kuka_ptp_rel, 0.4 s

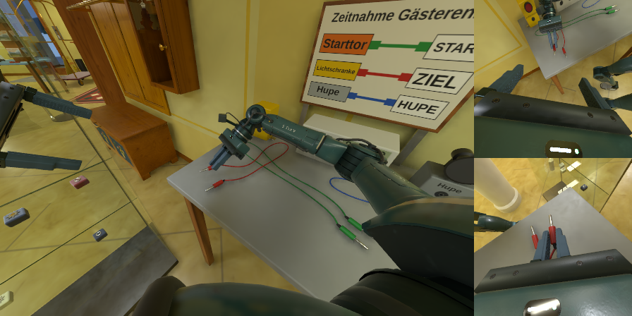R joints 65 42 -61 84 -66 76 -62, 509 -113 48, -9 75 -65, 100 9 -3, 13. L joints 65 45 -26 105 -75 89 -49, 456 145 245, 18 -78 -61, -92 9 -38, 110. Torso joints 257. Base. Camera 109 -32 397, 72 -29 -62, -38 -93 0

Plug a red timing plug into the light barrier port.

R: PTP_REL {A1 -0.91, A2 6.65, A3 0.15, A4 8.80, A5 -5.35, A6 -10.80, A7 16.75}
R: GRIP(0.0)
